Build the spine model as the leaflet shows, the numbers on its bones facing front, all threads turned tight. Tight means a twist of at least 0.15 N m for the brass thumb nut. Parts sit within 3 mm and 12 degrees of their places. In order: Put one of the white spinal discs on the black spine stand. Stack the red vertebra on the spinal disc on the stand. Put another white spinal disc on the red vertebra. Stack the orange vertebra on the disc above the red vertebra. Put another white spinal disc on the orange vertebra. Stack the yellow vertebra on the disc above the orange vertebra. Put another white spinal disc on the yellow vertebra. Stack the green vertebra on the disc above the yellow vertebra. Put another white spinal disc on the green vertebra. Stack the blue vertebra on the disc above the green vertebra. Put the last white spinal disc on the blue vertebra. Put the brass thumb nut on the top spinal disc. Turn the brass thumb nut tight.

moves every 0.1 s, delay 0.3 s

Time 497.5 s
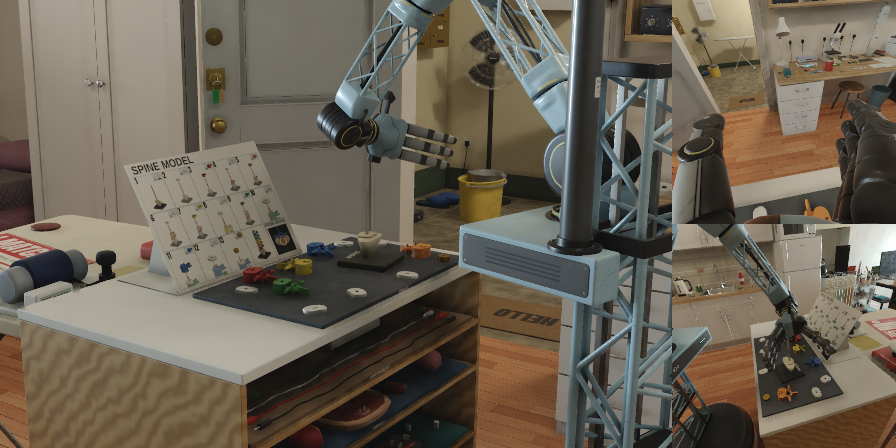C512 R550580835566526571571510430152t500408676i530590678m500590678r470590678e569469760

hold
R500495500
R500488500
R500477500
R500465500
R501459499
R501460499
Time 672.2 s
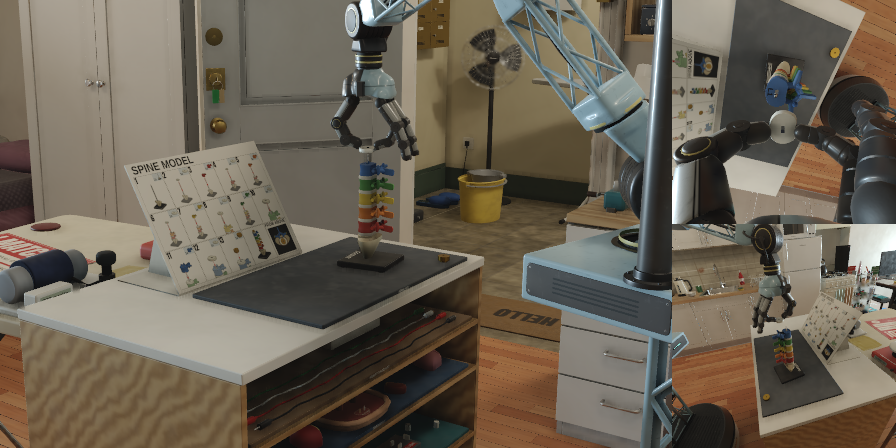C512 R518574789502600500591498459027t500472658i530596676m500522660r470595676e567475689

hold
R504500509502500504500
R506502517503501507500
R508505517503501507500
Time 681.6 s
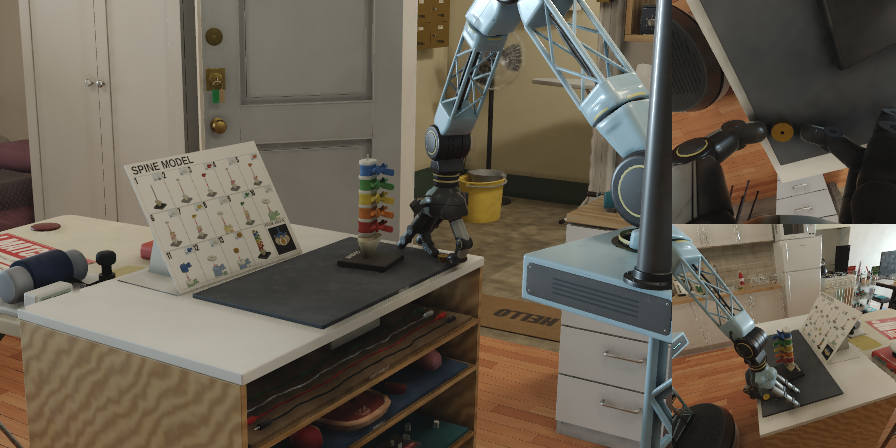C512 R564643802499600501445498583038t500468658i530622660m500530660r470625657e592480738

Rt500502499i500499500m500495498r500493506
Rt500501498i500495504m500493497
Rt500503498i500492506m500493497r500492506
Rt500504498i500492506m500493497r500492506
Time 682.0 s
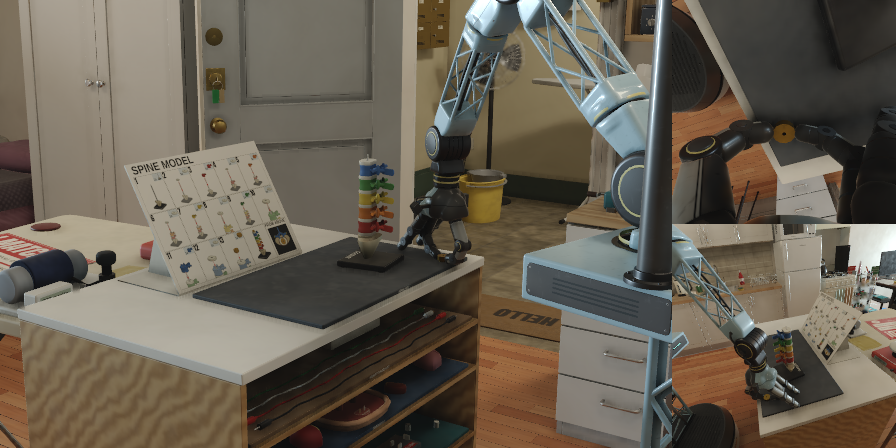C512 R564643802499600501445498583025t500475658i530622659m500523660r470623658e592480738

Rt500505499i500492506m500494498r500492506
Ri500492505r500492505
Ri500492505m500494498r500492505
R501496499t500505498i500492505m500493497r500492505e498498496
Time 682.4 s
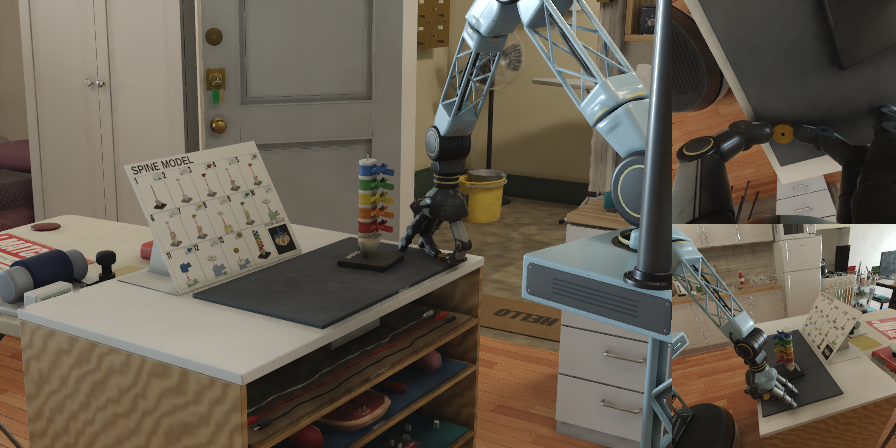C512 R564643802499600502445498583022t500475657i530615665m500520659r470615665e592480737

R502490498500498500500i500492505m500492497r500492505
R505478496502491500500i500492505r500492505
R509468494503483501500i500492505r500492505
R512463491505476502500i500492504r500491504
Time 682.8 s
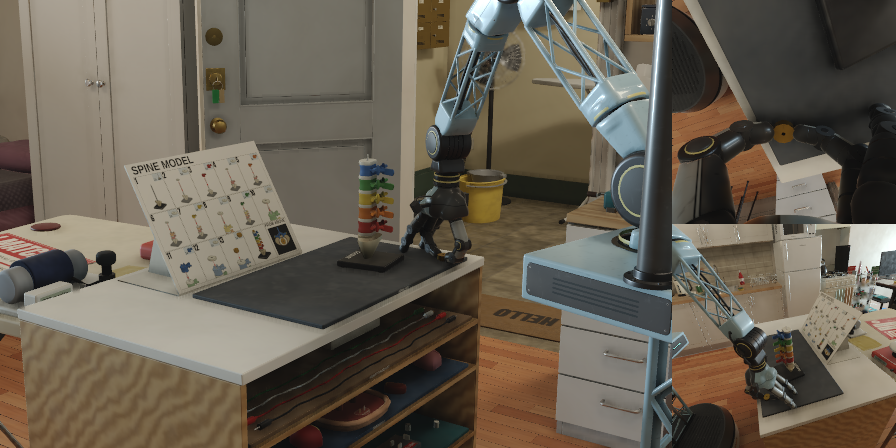C512 R564642802498600502445497583021t500476658i530608669m500521660r470608669e592479736

R514465490508470502500
R514467488509467501500
R513468488509467500500i500497501r500498501
R510468488509467499500
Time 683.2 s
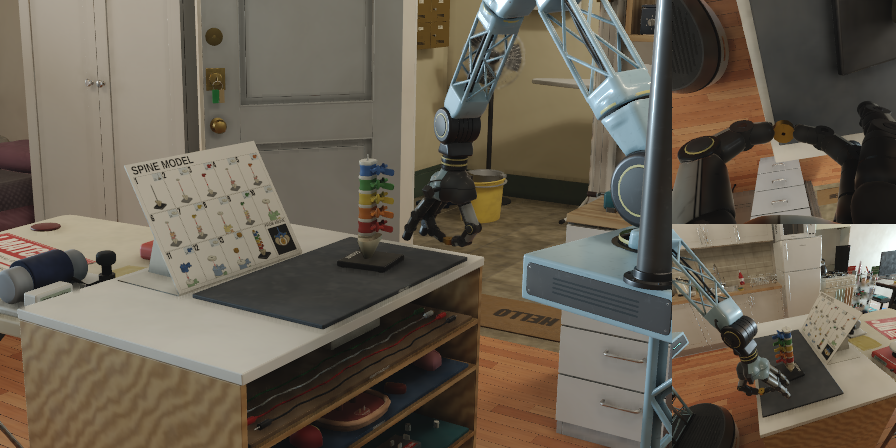C512 R568628799495600508423491563021t500476658i530599675m500521660r470598675e606467727

R507467488509467497500
R503466488508468496500
R499466490508468495500
R495466491508467494500
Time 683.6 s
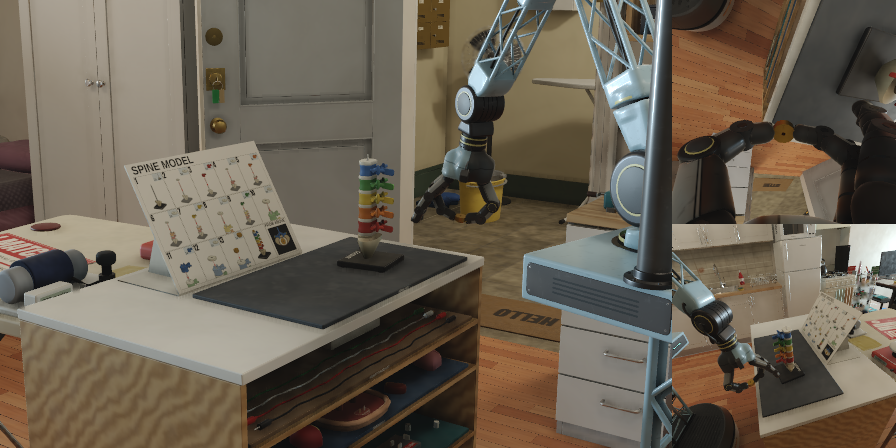C512 R573614794488598518402485515021t500476658i530595676m500521660r470595676e621457714

R489466492507467494500
R482468494506467493500
R477471496505467492500
R472473497504467492500
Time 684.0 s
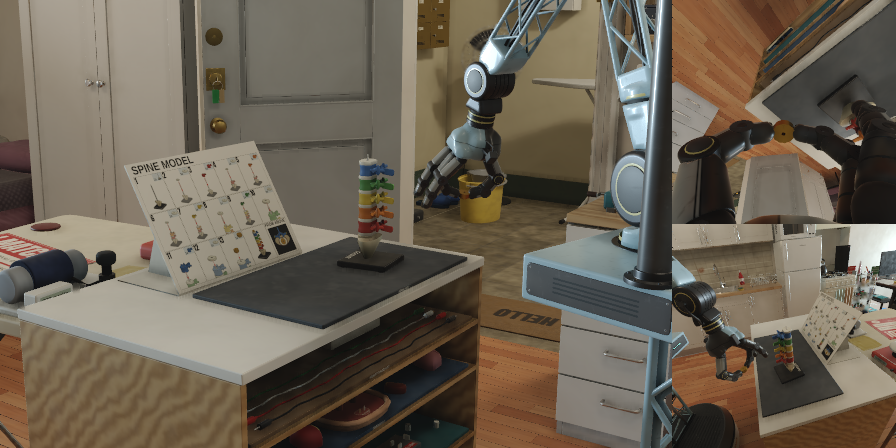C512 R571597789484596524409496458021t500476658i530595676m500521660r470595676e630452702

R470475499504467492500
R468479501503467491500
R465481502501468491500
R464483503500468491500
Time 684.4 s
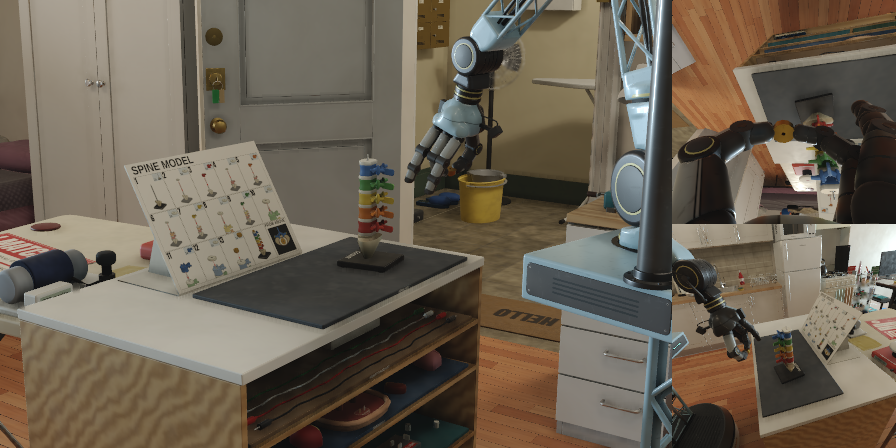C512 R561586787484596523437508423021t500476658i530595676m500521660r470595676e630451698

R465485504500467491500
R464488504499467491500
R464491505498468491500
R464494506496468492500
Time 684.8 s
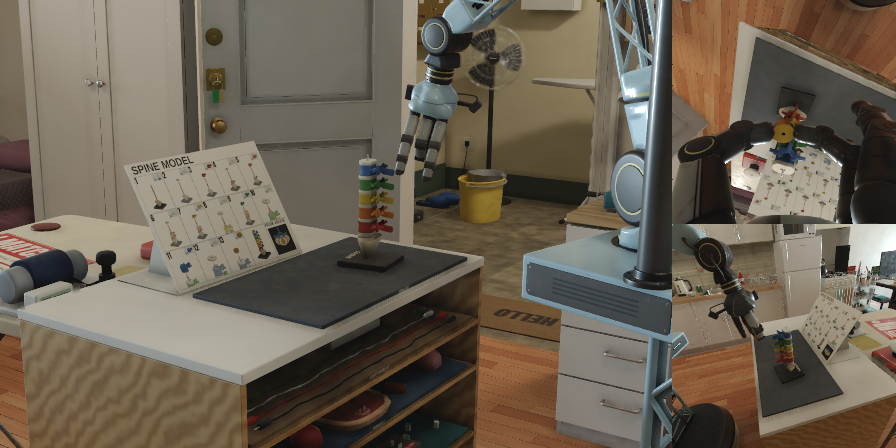C512 R546578788487598518484516403021t500476658i530595676m500521660r470595676e626453706

R464496507495468492500
R465500508494470493500
R468503508494473494500
R476504507496480496500
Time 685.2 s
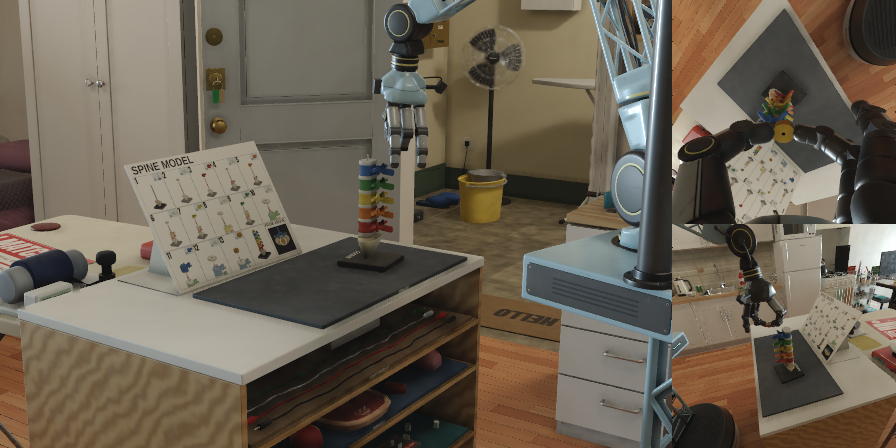C512 R531574790494599508535510407021t500476657i530595676m500521660r470595676e618461721

R485503504497487498500
R493501501
R498500501500499500500
hold
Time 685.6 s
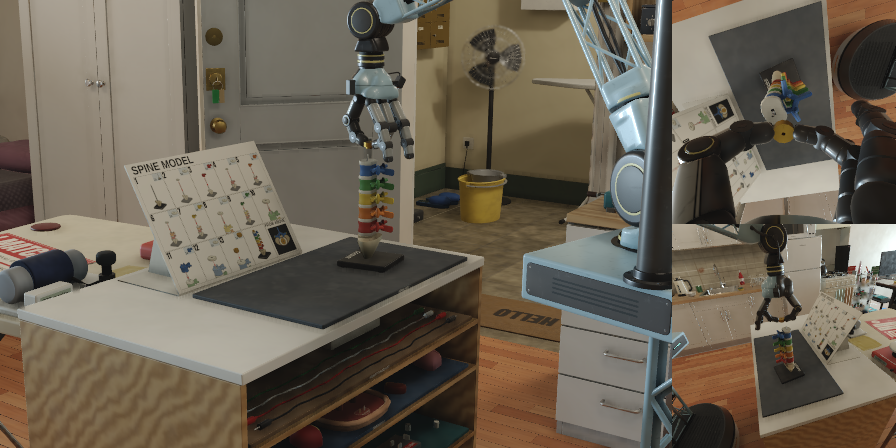C512 R519575793501600499566499425021t500476657i530595676m500521660r470595676e610470734

hold
R503501505500500501500
R506502509
R506505510
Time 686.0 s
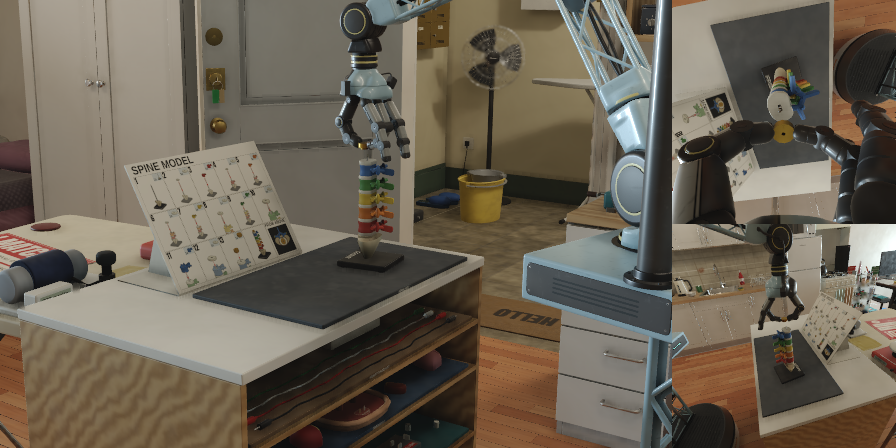C512 R517575793501600499568498427021t500476657i530595676m500521660r470595676e610470735

R504508507
hold
R501501501
hold
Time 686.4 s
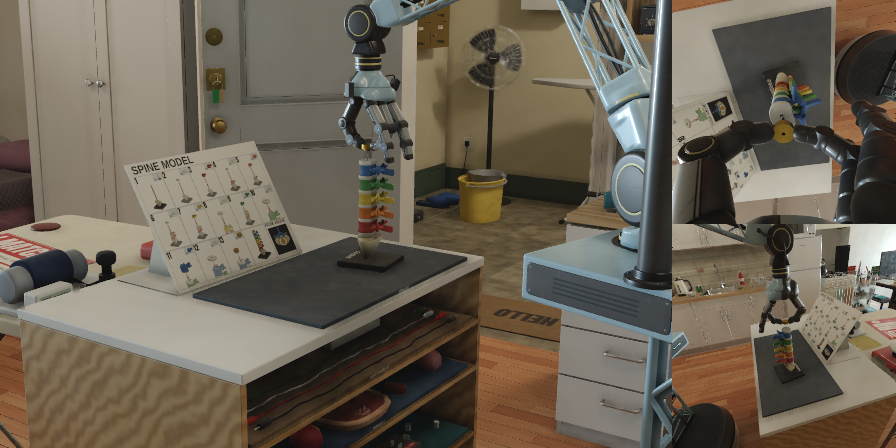C512 R519577797501600499569499427021t500476657i530595676m500521660r470595676e611471737

R500500500
hold
R500501500
R500503500
R500504500t500504499m500491496
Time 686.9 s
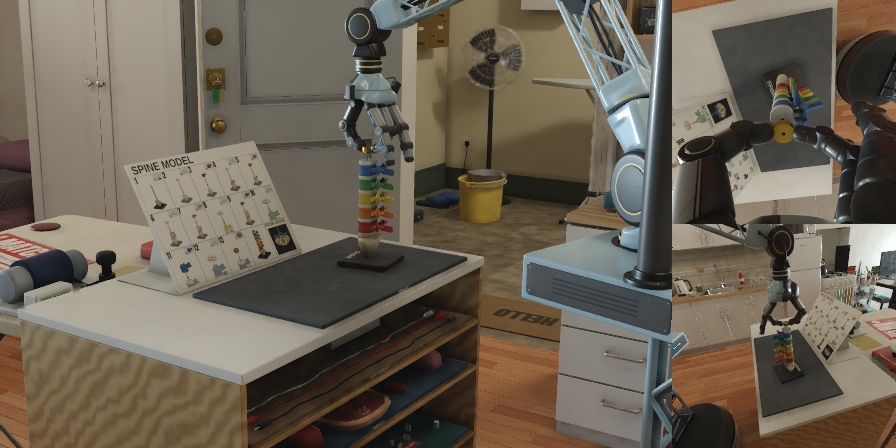C512 R520578797501600499569499427021t500476657i530595676m500521660r470595676e611471737

R500504500
R500504500
R500503500
R500502500
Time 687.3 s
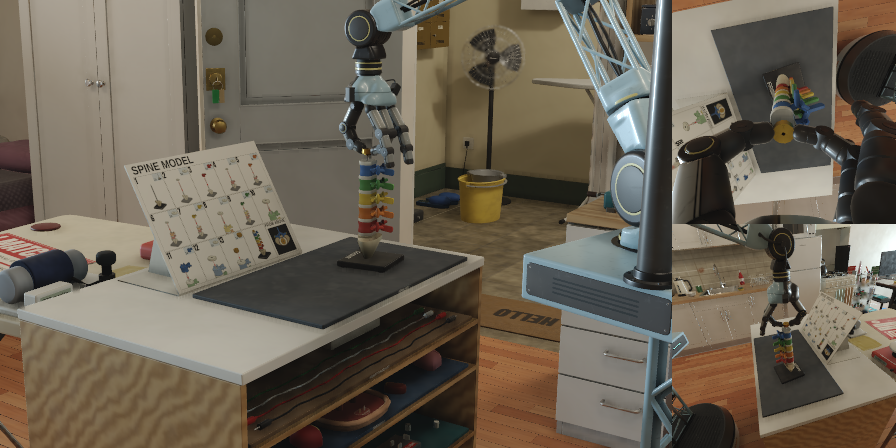C512 R520579797501600499569499427021t500476658i530595676m500520660r470595676e610472737

R500502500
R500502500
R500502500
R501502500
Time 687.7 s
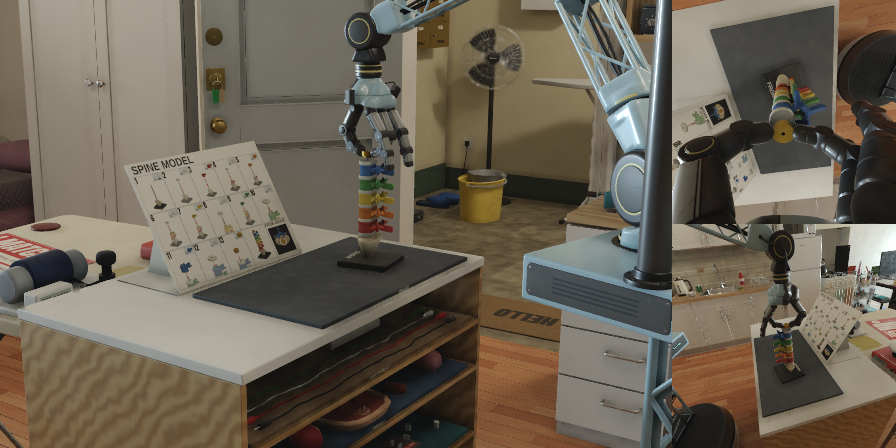C512 R520581797501600499569499427021t500476658i530595676m500520660r470595676e610472738

hold
R500500500
hold
hold
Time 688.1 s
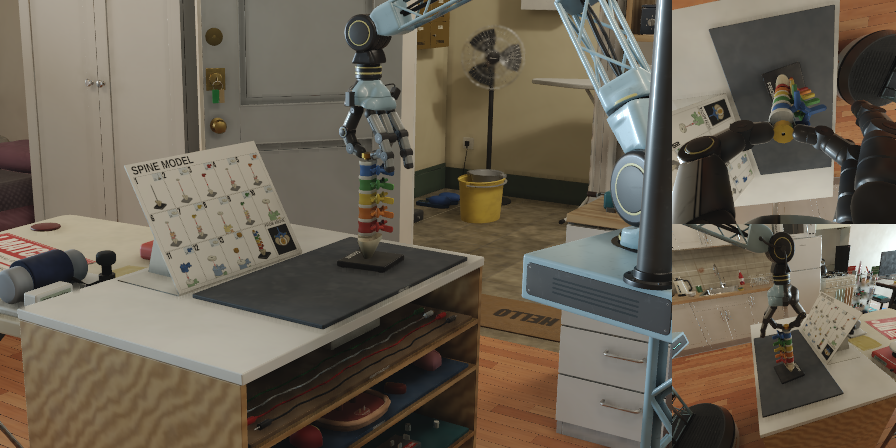C512 R520581797501600499569499427021t500476658i530595676m500520660r470595676e610472738

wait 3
R500500500500513499500
R500500500500528499500
R499500500500537499500
R499500500500542500500
R499500500500544500500
R499499500500544500500
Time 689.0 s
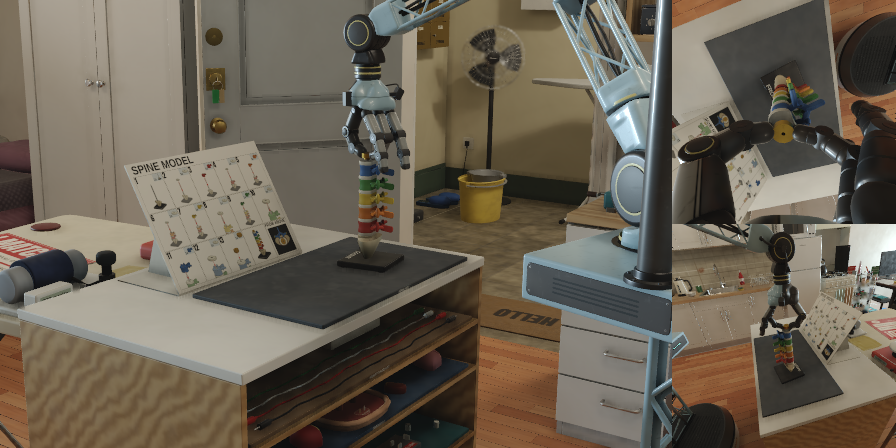C512 R519581797501600499546498411021t500476658i530595676m500520660r470595676e607472735

R499500500500544500500
R499500500500543500500
R499499501500543500500
R499500501500544500500
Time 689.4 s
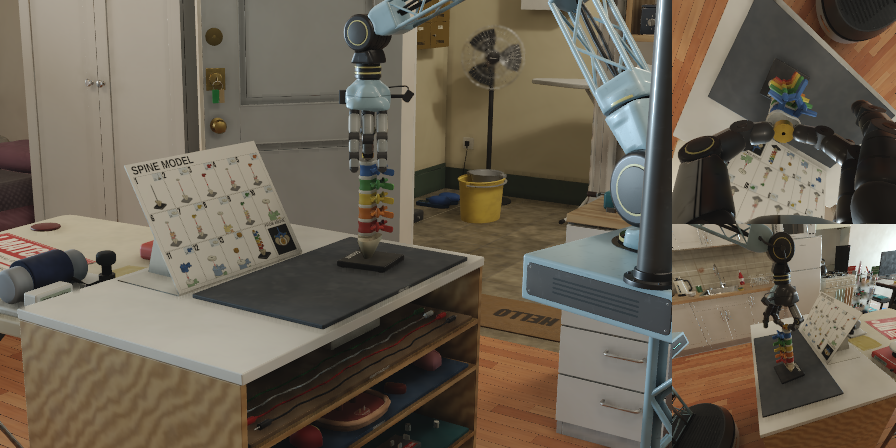C512 R519581797500600498481498402021t500476658i530595676m500520660r470595676e604470731

R499500501501544500500
R499499501501543500500
R499499501500543500500
R499500501500544500500
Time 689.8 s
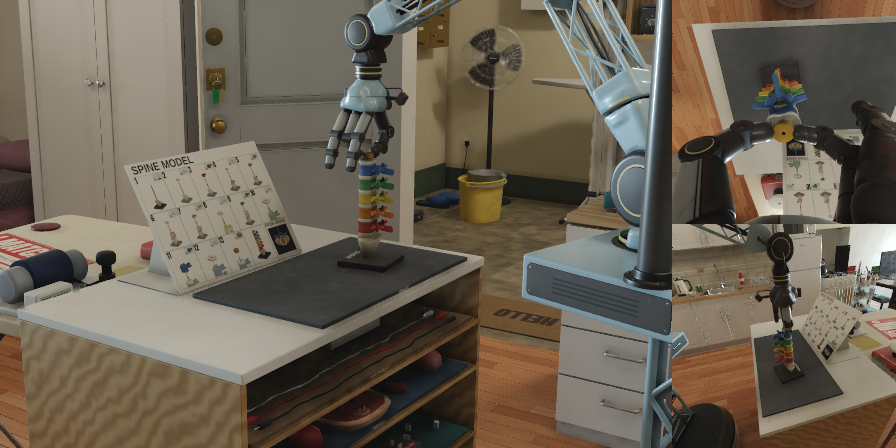C512 R519581797499600498424498435021t500476658i530595676m500520660r470595676e600469726

R499500501500544500500
R500500501500543500500
R500500502500543500500
R500499502501544500500
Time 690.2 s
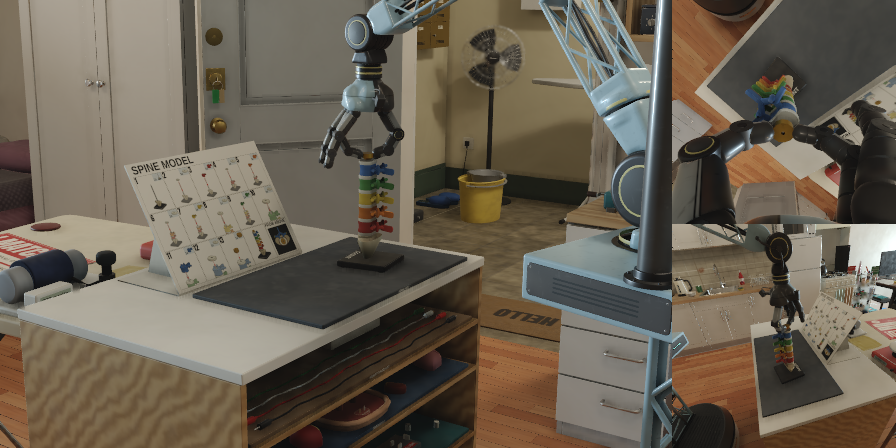C512 R519581797499600500400499497021t500476658i530595676m500520660r470595676e596468722

R500499501501544500500
R500500501500544500500
R500500501500543500500
R501499501500543500500
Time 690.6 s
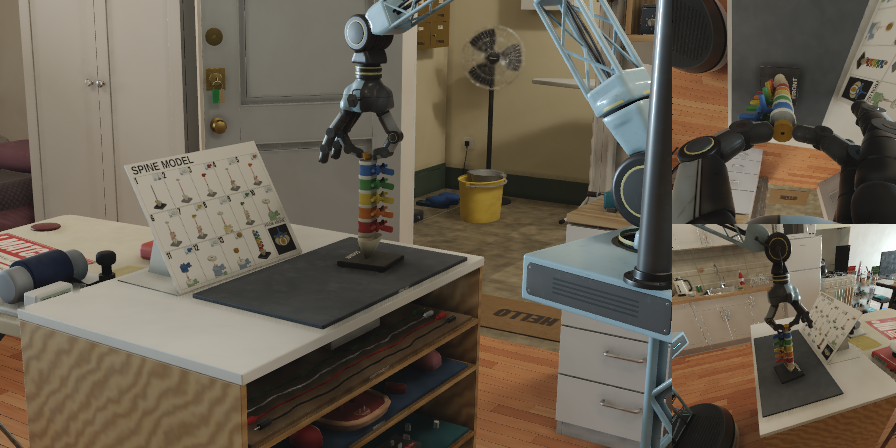C512 R519581797499600501425499566021t500475658i530595676m500520660r470595676e592468718

R501500501501544500500e487502489
R501500501501544500500
R501499500500543500500
R501500501500543500500
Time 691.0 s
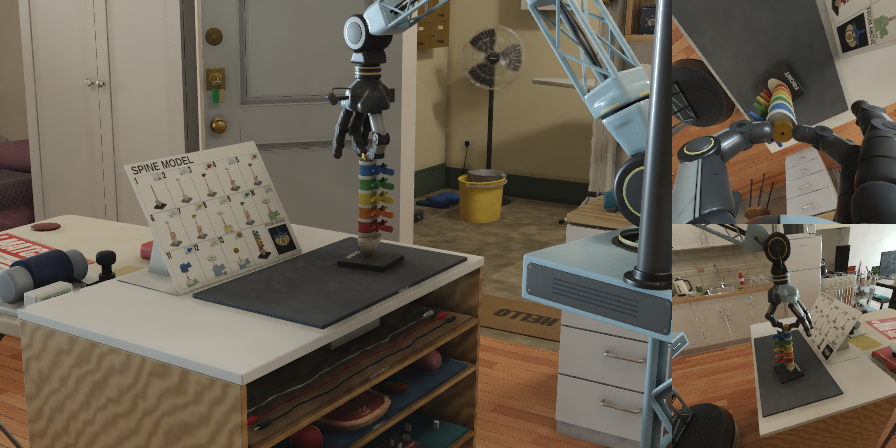C512 R519582798500600501483499598021t500475658i530595676m500519660r470595676e588469714

R501500500501544500500
R501499500501544500500
R501499500500544500500
R500500500500543500500
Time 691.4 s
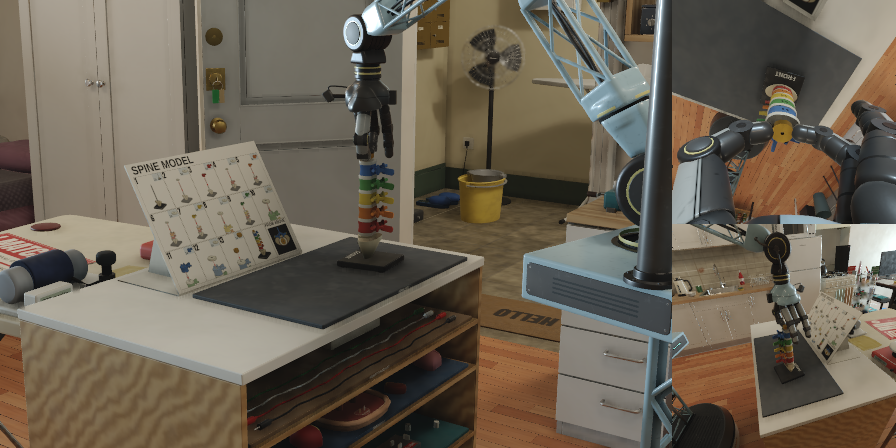C512 R519582798501600501540498592021t500475658i530595676m500519660r470595676e583470710

R500500500500543500500
R500499500500544500500
R500499499501545500500
R500500499501545500500
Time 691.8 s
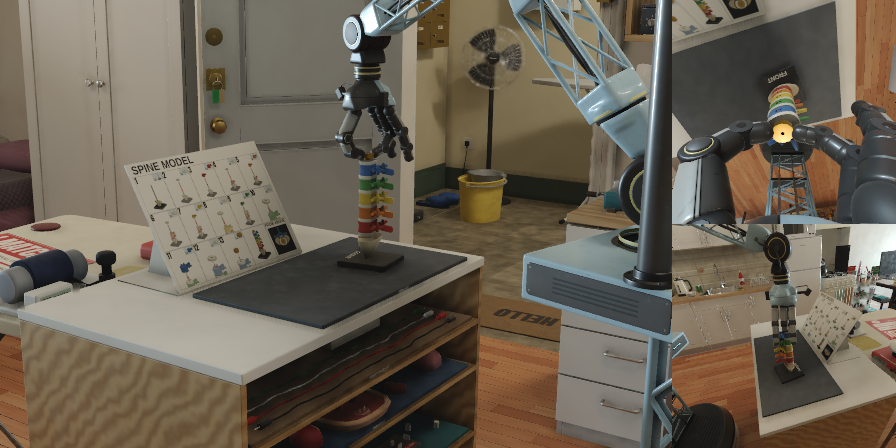C512 R520582797502600500588498547021t500475658i530595676m500519660r470595676e578472706

R500500499500545500500e483509490
R500499500500545500500
R499499500500545499500
R500500500500543499500m500493496
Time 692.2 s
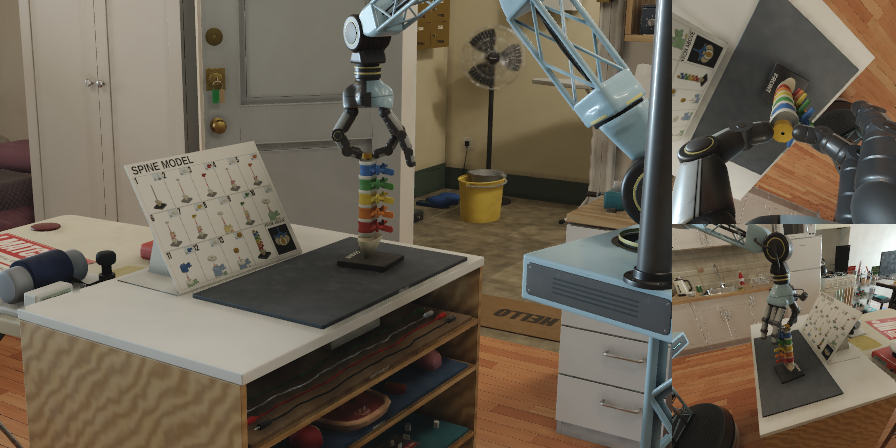C512 R520582797502600500598498480021t500475658i530595676m500520660r470595676e572474702

R499500500500530500500t500502499m500497498
R500499499500512500500t500499500m500499500
Rm500499500
R500500500t500499500m500501500
